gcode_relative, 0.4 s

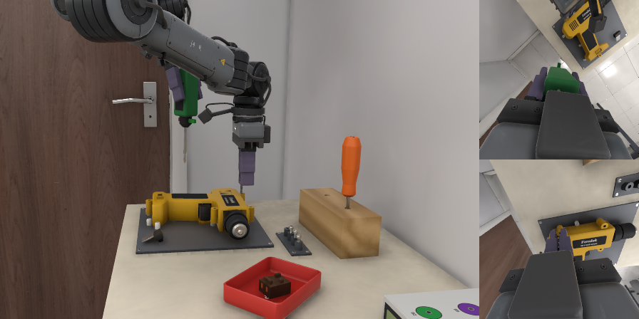R 310 32 73, 0 0 -100, 0 -100 0, 8. L 197 172 240, 20 -26 -95, -76 -65 1, 46. Base. Camera 126 -878 297, 18 96 -19, 98 -18 2

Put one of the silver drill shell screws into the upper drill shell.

T1 G91 G1 X0.8 Y0.5 Z-3.8 A0.0 B0.0 C0.0 S0.0
T2 G91 G1 X0.0 Y0.0 Z0.0 A0.0 B0.0 C0.0 S36.8
